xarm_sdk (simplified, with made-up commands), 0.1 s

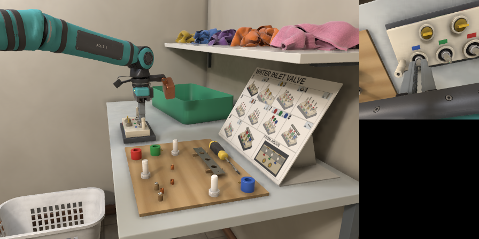R 779 254 84, 0 0 -100, 32 95 0, 9. Camera 323 -680 376, 54 80 -28, 83 -56 -1
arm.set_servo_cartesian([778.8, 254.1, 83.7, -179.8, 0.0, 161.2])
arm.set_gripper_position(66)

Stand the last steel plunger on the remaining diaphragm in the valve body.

arm.set_servo_cartesian([778.2, 253.4, 79.0, -179.9, 0.0, 161.2])
arm.set_gripper_position(0)
